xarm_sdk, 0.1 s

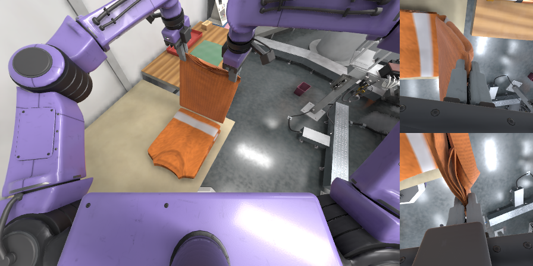R 521 -123 1170, 19 -12 -97, 81 -54 23, 7. L 644 65 1169, 19 -12 -97, 81 -54 22, 8. Base. Head 0 62. Camera 115 0 1499, 47 0 -88, 0 -100 0
right.set_servo_cartesian([521.0, -122.7, 1170.1, 166.9, 0.0, 56.7])
right.set_gripper_position(64)
left.set_servo_cartesian([643.7, 65.1, 1169.4, 167.1, -0.1, 56.6])
left.set_gripper_position(71)
base.move(0.0, 0.0, 0.0)
head.move(0.0, 62.0)

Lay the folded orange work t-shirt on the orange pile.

right.set_servo_cartesian([523.2, -124.2, 1166.4, 166.8, 0.0, 56.7])
right.set_gripper_position(55)
left.set_servo_cartesian([645.8, 63.7, 1166.2, 166.7, 0.0, 56.6])
left.set_gripper_position(43)
base.move(0.1, 0.0, 0.0)
